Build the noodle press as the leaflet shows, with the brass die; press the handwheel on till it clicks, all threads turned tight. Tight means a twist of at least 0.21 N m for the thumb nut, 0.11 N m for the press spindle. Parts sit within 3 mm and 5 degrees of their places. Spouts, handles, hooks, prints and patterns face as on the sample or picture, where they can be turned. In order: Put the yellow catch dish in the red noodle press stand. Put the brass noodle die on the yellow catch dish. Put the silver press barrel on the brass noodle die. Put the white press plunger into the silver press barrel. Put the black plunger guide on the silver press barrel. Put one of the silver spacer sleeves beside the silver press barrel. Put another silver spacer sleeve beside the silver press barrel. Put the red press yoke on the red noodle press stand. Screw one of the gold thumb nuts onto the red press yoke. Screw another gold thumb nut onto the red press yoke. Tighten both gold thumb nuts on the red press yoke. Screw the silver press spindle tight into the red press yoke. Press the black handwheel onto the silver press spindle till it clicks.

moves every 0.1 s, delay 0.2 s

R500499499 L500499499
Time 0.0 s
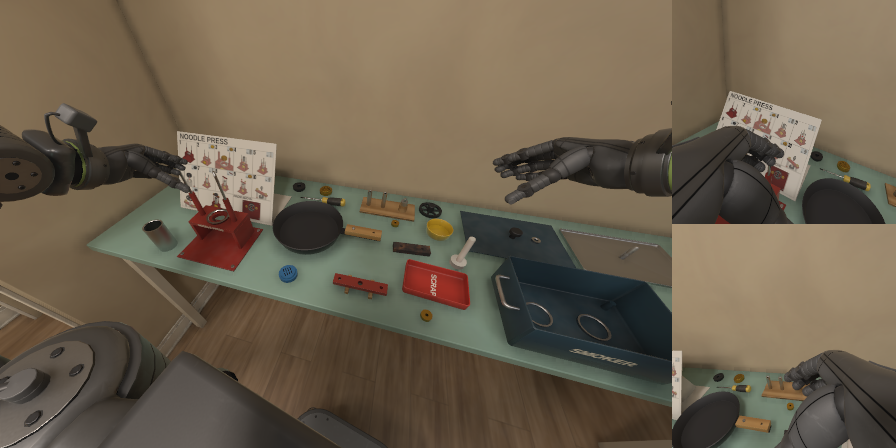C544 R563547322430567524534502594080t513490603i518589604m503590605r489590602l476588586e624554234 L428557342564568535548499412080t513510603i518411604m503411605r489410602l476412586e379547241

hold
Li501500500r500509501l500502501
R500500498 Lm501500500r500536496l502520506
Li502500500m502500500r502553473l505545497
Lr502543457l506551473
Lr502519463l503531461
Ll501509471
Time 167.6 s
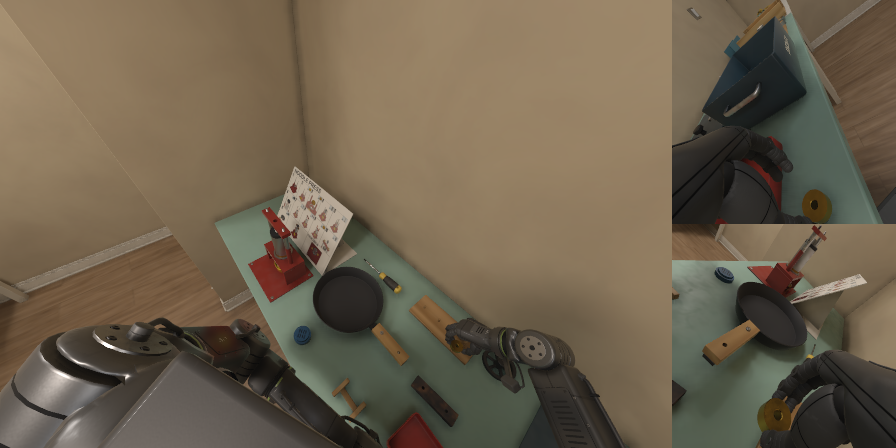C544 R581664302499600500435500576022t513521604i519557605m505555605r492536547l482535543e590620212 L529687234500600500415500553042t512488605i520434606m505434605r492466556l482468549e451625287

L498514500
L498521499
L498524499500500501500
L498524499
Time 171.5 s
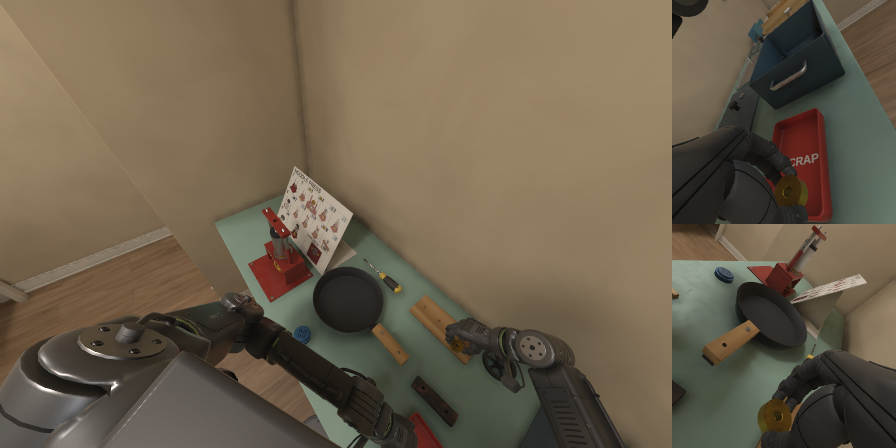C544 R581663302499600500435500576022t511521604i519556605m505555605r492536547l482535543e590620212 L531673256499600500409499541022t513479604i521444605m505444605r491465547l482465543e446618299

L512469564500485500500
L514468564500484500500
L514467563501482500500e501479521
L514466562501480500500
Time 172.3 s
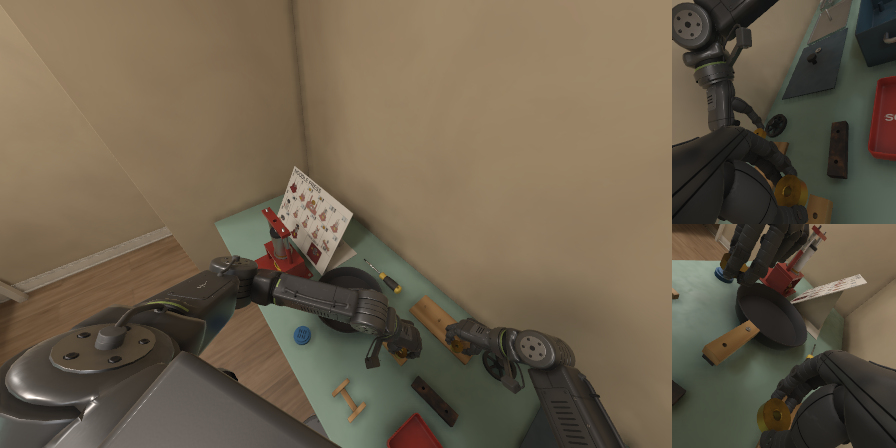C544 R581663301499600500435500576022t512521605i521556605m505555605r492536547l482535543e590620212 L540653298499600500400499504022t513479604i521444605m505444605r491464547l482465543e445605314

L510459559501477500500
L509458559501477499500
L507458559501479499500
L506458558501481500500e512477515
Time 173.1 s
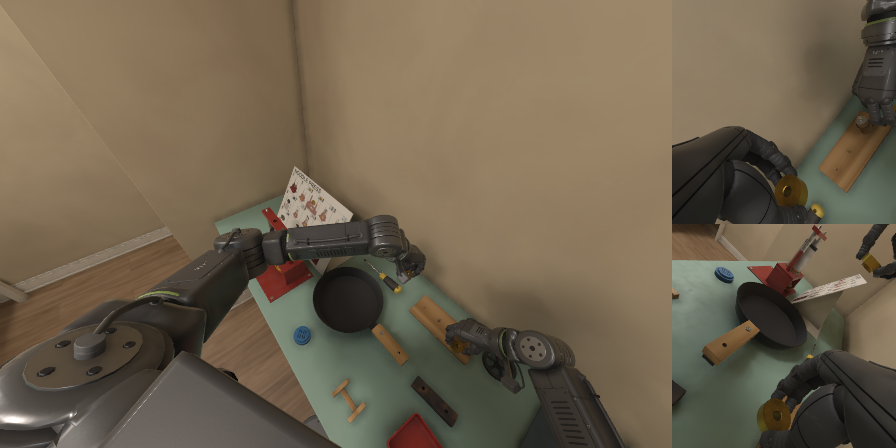C544 R581664301499600500435500576022t512521605i521556605m505555605r492536547l482535543e590620212 L547627336499600499409499458022t513479604i521444605m505444605r491464547l482465543e451593323

L501483521
L500490511
hold
hold
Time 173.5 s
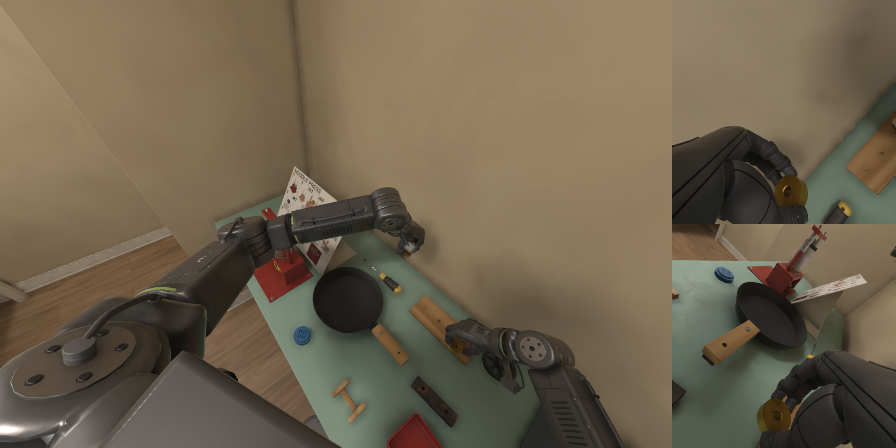C544 R581664301499600500435500576022t512521605i521556605m505555605r492536547l482535543e590620212 L548620348499600499414498450022t513479604i521444605m505444605r491464547l482465543e454587326

hold
hold
B501502500
Rt501517495i498490497m500493497 B502507500
B504515500
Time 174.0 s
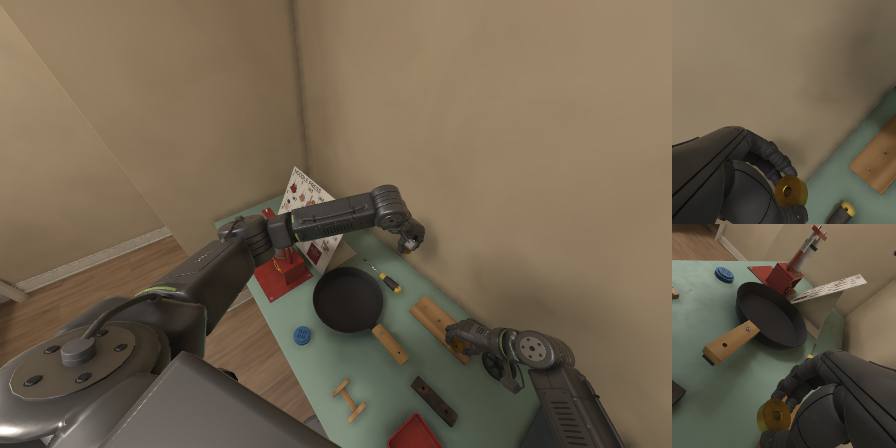C544 R581664301499600500435500576022t512521605i521556605m505555605r492536547l482535543e590620212 L548619348499600499414499450022t513479604i521444605m505444605r491464547l482465543e454587326

B506523500
B508531500
B510538500
B512545499
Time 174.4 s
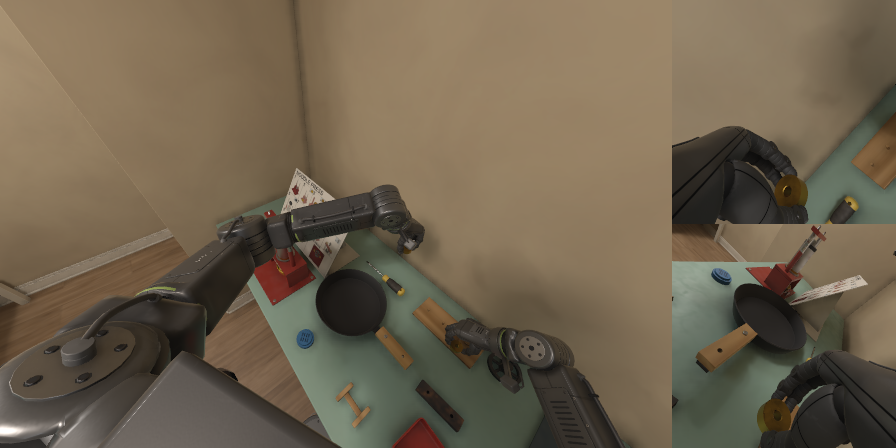C544 R580664302499600500435499576022t512521605i520556605m505555605r492536547l482535543e588620213 L547619349499600499414498450022t513479604i521444605m505444605r491464547l482465543e453587327

B513550499
B514555499
B515559500
B516563500
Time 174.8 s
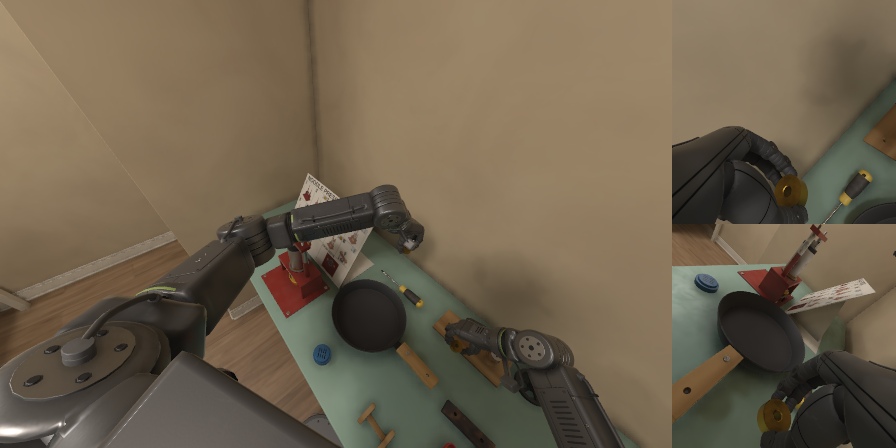C544 R580664301499600500435500576022t512521605i520556605m505555605r492536547l482535543e589620212 L548619349499600499414499450022t513479604i521444605m505444605r491464547l482465543e454587326

B517565499
B518567499
B518567500
B518567500
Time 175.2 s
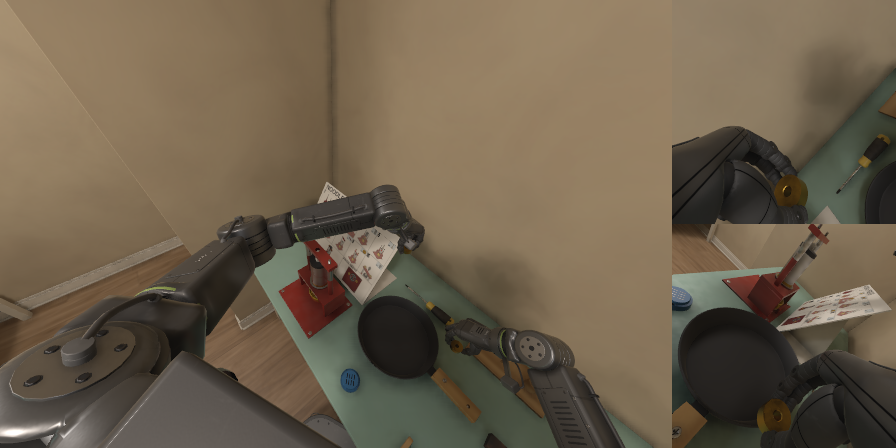C544 R581664301499600500435500576022t512521604i520556605m505555605r492536547l482535543e589620212 L548619349499600499414499450022t513479604i521444605m505444605r491464547l482465543e454587326

B517566499
L499499498 B517563499
Rt503517495 B516560499
Lt501482495i497511497m501508497r500499500 B515556500
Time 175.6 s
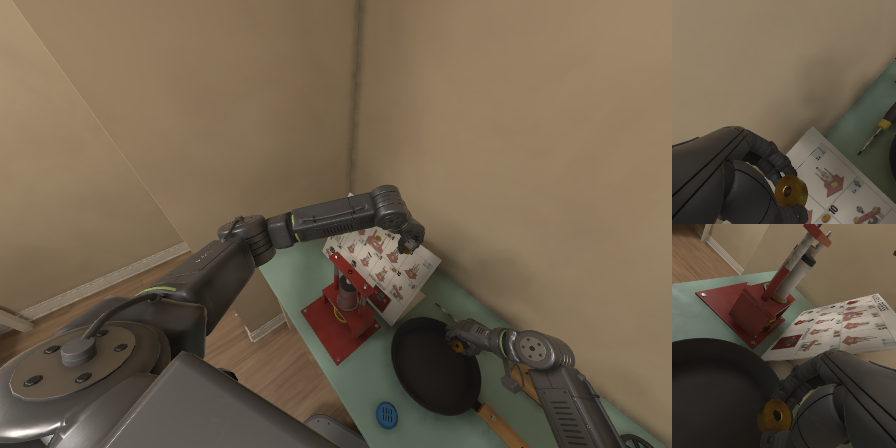C544 R581664301499600500435500576022t512521604i520556605m505555605r492536547l482535543e590620211 L548619348499600499414499450022t513479604i521444605m505444605r491464547l482465543e454587326

B513551500
B512546500
B510540499
B508532499
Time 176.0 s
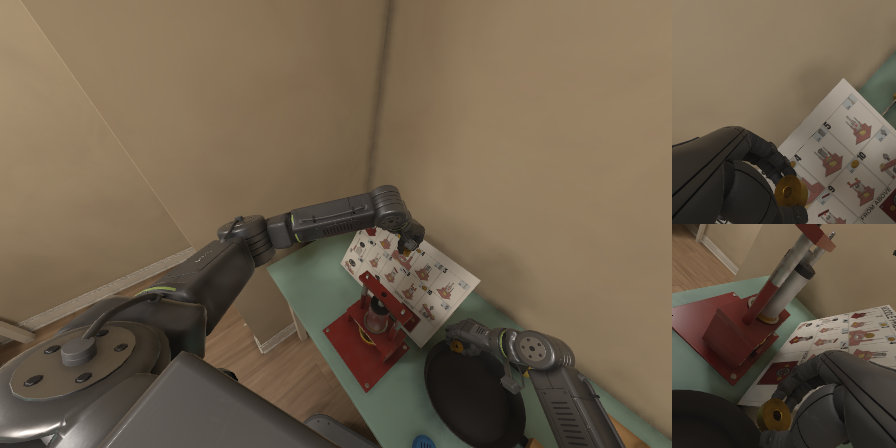C544 R581664301499600500435500576022t513520604i520556605m505555605r492536547l482535543e590620211 L548619348499600499414499450022t512479604i519444605m506444605r492464547l482465543e455587325

B507525500
B505517500
B502510500
hold
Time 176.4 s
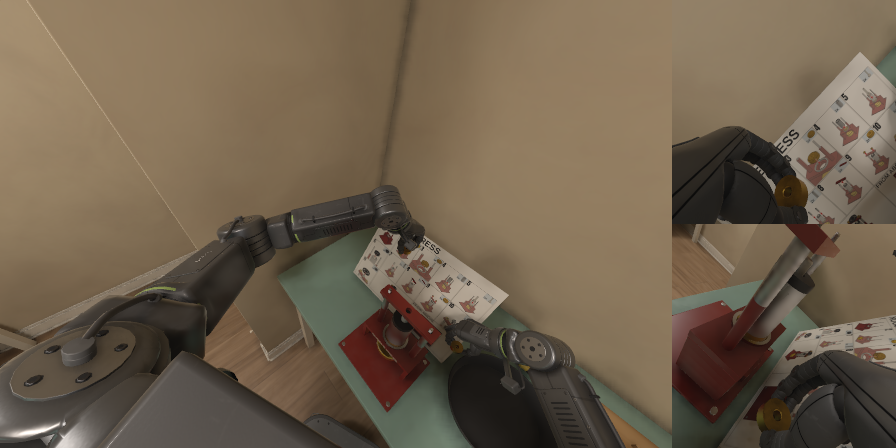C544 R581664301500600500435500576022t513520604i520556605m505555605r492536547l482535543e591620211 L548619348499600499414499450023t512479604i519444605m506444605r492464547l482465543e455587325

hold
hold
hold
hold
